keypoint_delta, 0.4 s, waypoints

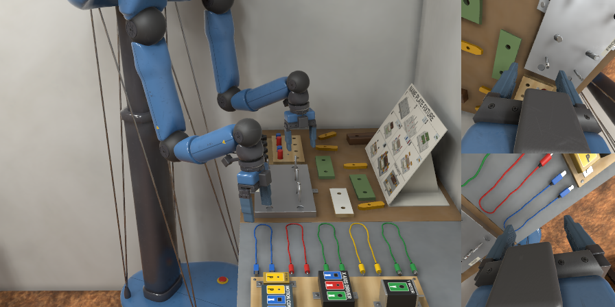R 47 826 1343, 10 99 -10, -49 -3 -87, 94. L 213 841 1780, 5 100 -6, -98 4 -19, 74. Base. Camera 964, -1 44 90, 100 3 0

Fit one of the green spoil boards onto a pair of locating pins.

R500500500 L600577544486496539489505493 B500500500
